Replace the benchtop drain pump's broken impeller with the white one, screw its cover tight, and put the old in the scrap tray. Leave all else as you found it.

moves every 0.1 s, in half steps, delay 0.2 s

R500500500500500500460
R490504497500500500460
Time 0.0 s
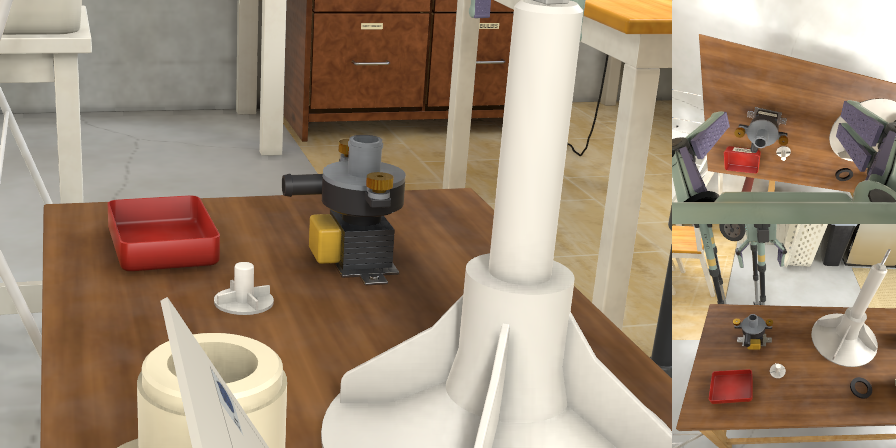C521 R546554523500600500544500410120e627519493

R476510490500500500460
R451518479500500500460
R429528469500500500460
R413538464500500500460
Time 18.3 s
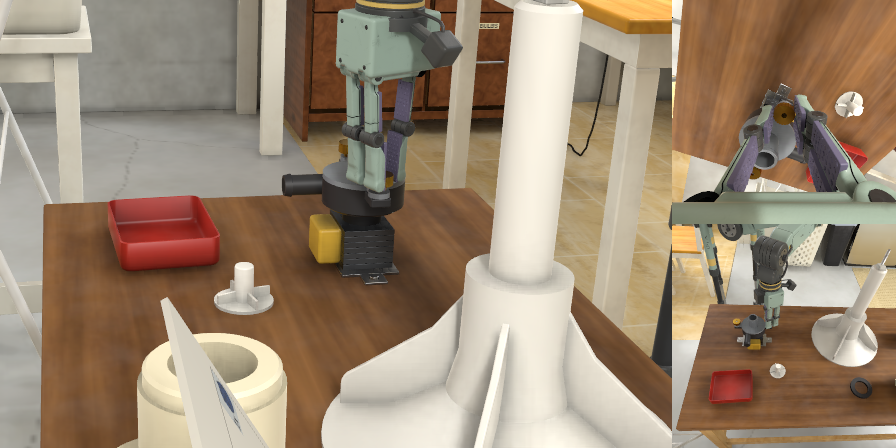C521 R514585507500600500422500437024e603526490

hold
R500500500500526500500
R500502500500574500500
R500502500500610500500
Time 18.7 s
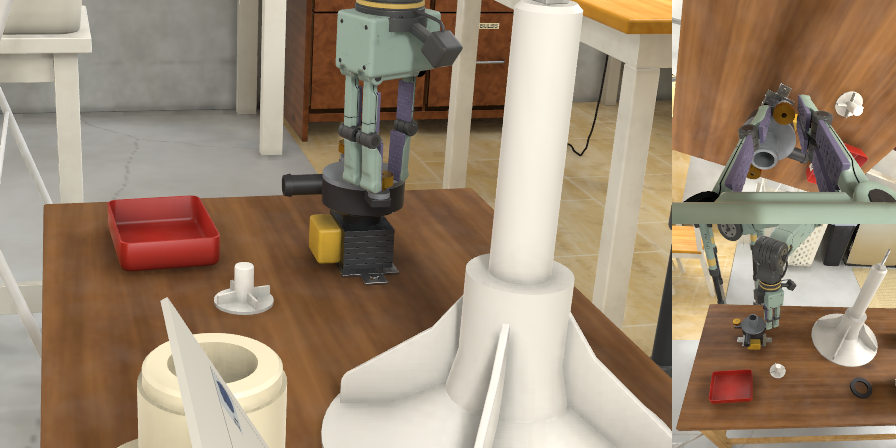C521 R514585507500600500421500438032e603526490

R500502500500622500500
R500502500500624500500
R498500501500624500500e496536491
R500500500500626500500
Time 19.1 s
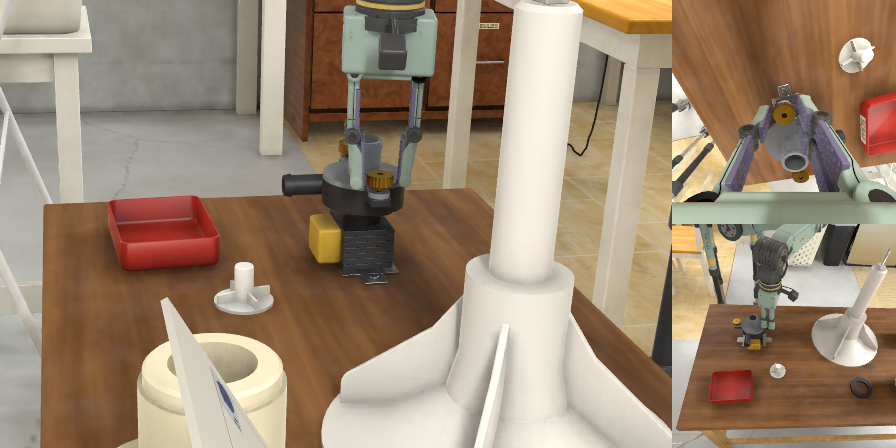C521 R514585507500600500401500510032e602531488

R500500500500624500500
R500500500500624500500
R500502500500622500500
R500500500500622500500e500500500
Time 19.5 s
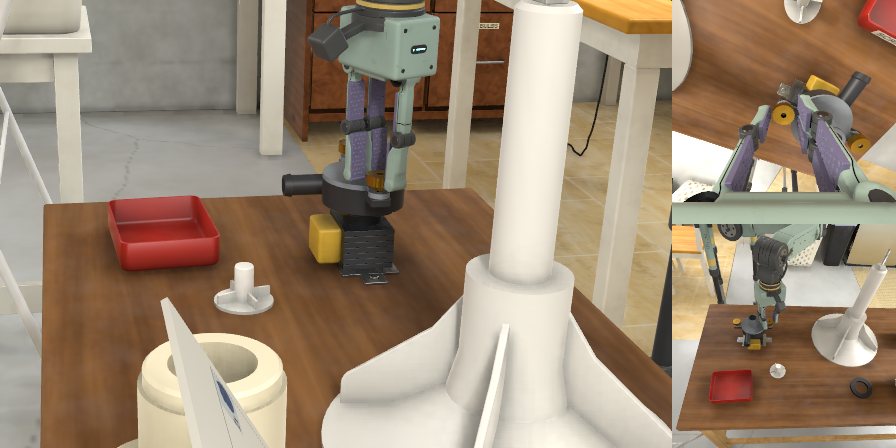C521 R514585507500600500447500585032e601538487

R500500500500626500500
R500500500498626501500e502504499
R500502500500622500500e500500500
R500500500500622500500e501490502
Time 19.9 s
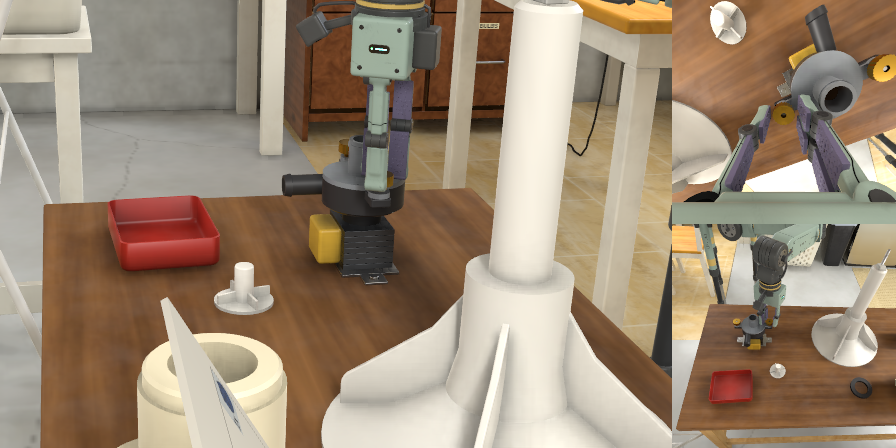C521 R514586507500600500533500594032e601540486

R500498500500624500500
R500500500500624500500
R500500500500624500500e498498501
R500500500500622500500e502484503
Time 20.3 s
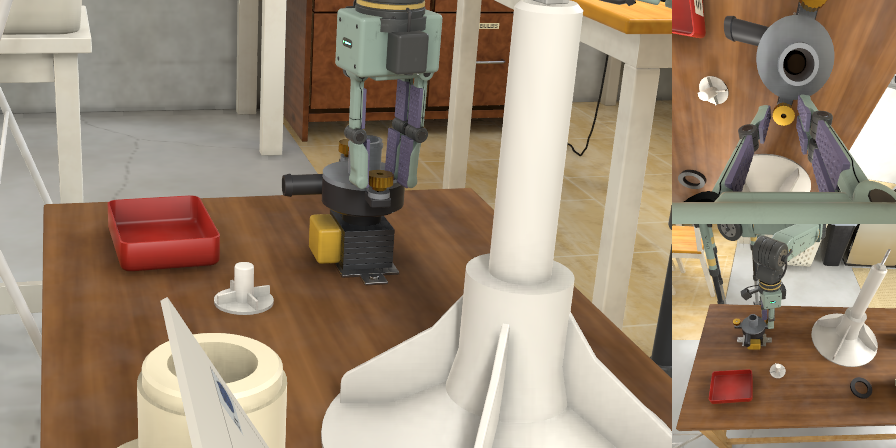C521 R514586507500600500594500533032e601540486

R500500500500624500500
R500500500500624500500e499508498
R500500500500624500500e503494500
R500500500500594500483
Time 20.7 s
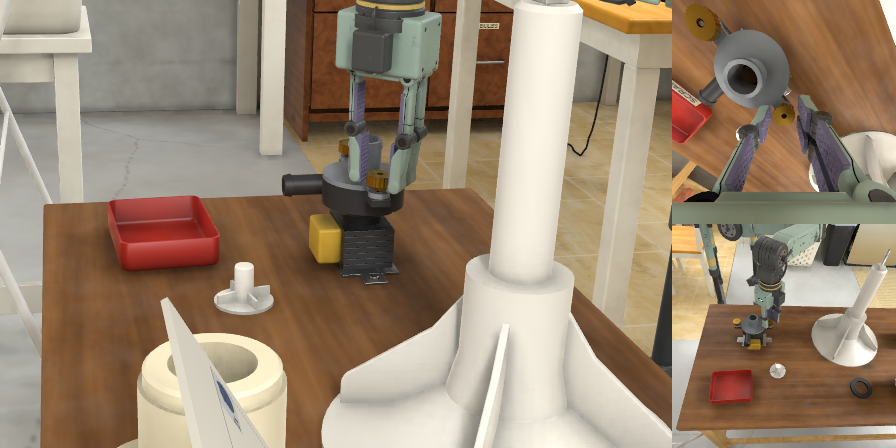C521 R514586507500600500585500447032e601540486

R500500500500546500500
R499500498500514500500
hold
R500500500
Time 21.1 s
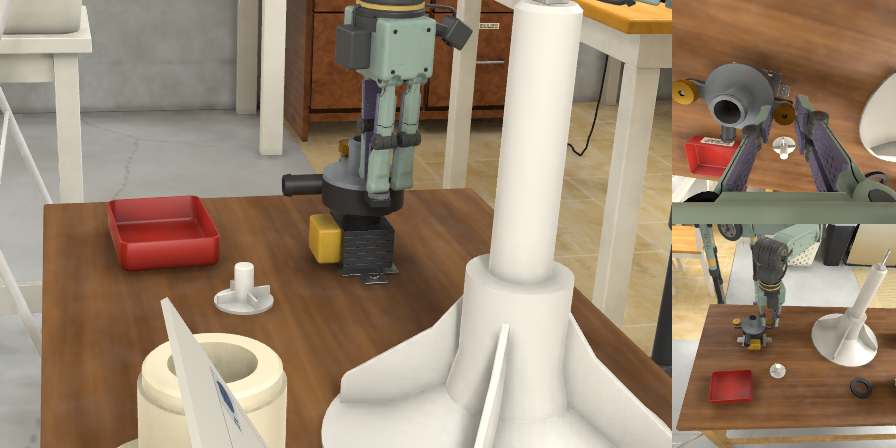C521 R514586507500600500544500410025e601540486

hold
hold
hold
R500500500500472500500
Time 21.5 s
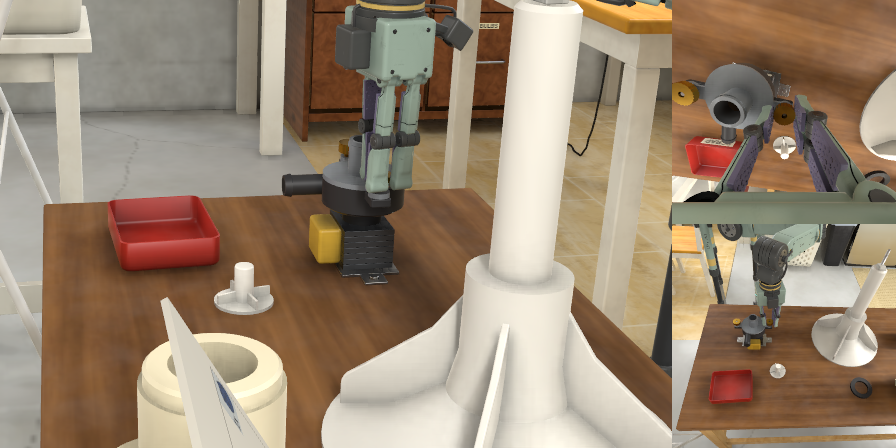C521 R514586507500600500544500410024e601540486

R500500500500424500500
R500500500500392500500
R500500500500378500500e506464508
R500500500500376500500
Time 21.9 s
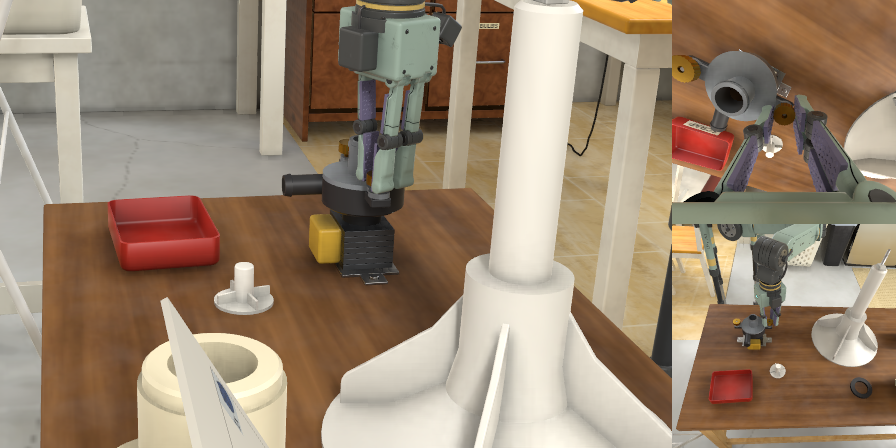C521 R514586507500600500572500431024e601539487

R500500500500374500500
R500500500500376500500
R500500500500378500500
R500500500500376500500e503484505
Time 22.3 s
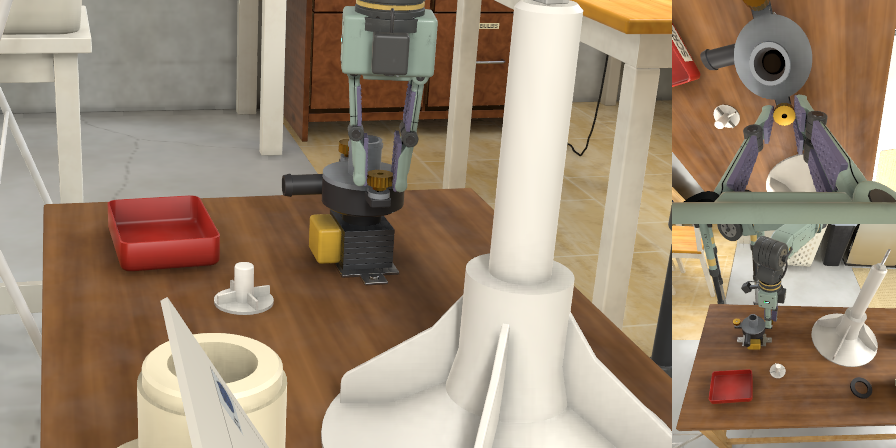C521 R514586507500600500599500513024e602531488

R500498500500376500500e500498500
R500498500500378500500
R501498502500376500500e500500500
R500498500500376500500
